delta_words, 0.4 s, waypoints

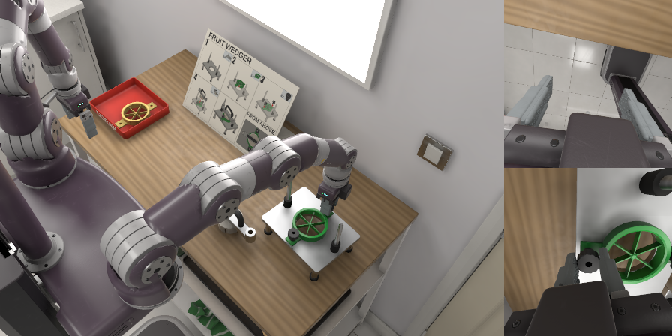R 224 1113 759, 0 100 -1, -58 -1 -81, 30. L -480 974 946, 0 100 1, 70 1 -71, 94. Base. Camera 2129, 0 78 63, 100 0 0

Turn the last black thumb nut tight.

R left 2 cw 51 tipright 1 close 30 L right 0 B500500500
